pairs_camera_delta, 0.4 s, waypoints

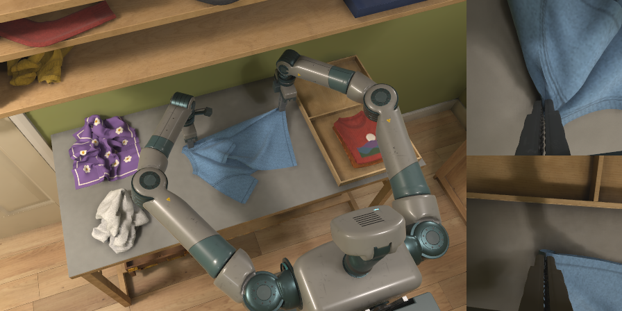R 194 -193 1640, 1 50 87, 24 84 -48, 3. L -168 -45 1602, 1 50 87, 31 82 -47, 4. Base. Camera 2191, -1 -49 -87

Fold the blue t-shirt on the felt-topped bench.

R: position x=-13 y=-21 z=+41 rotation rx=+0.4 ry=-1.7 rz=-3.1 grip=-2 | L: position x=+0 y=+1 z=+2 rotation rx=+0.1 ry=+0.0 rz=+0.0 grip=-2 | base forward=+0 left=+0 turn_left=+0.0
